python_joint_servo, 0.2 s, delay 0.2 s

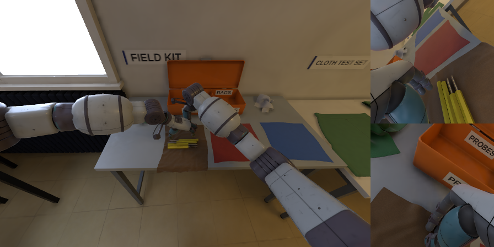R joints 71 16 -47 82 35 -95 41, 776 -12 844, -39 1 -92, 92 1 -39, 6, tips 22 45 153, 30 71 155, 6 71 155. L joints 101 43 -100 108 69 -35 -13, 677 18 877, 26 1 -97, -19 98 -4, 104, tips 21 4 153, 30 -120 155, 6 -120 155. Torso joints 482. Base. Head 0 45. Camera 195 0 1448, 71 0 -71, 0 -100 0
right.servo_j([1.237, 0.272, -0.818, 1.425, 0.612, -1.661, 0.720])
right.gripper.move(0.006)
right.move_thumb(0.022, 0.045, 0.153)
right.move_index(0.030, 0.071, 0.155)
right.move_middle(0.006, 0.071, 0.155)
left.servo_j([1.763, 0.757, -1.738, 1.890, 1.210, -0.607, -0.219])
left.gripper.move(0.104)
left.move_thumb(0.021, 0.004, 0.153)
left.move_index(0.030, -0.120, 0.155)
left.move_middle(0.006, -0.120, 0.155)
torso.move(0.482)
base.move(0.000, 0.000, 0.000)
head.move(0.001, 0.786)

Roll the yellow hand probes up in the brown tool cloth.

right.servo_j([1.238, 0.270, -0.820, 1.420, 0.611, -1.661, 0.719])
right.gripper.move(0.008)
right.move_index(0.031, 0.075, 0.156)
left.servo_j([1.759, 0.742, -1.741, 1.858, 1.237, -0.592, -0.268])
left.gripper.move(0.103)
